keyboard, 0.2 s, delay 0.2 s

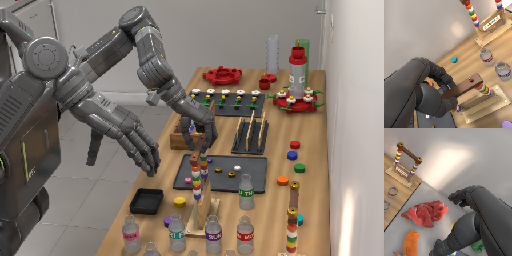R -149 482 823, 0 100 0, 98 0 -20, 96, tips 15 -12 123, 21 106 124, 4 106 125, -13 107 122, -28 104 102. L -19 681 1223, 0 100 0, -98 0 20, 14, tips 15 -31 124, 24 -60 126, 7 -61 125, -10 -40 65, -22 -40 59. Base. Camera 914, -2 46 89, 100 5 0

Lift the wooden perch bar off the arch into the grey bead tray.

L> r4 x14 ring 0 0 -1 little 0 -1 -2
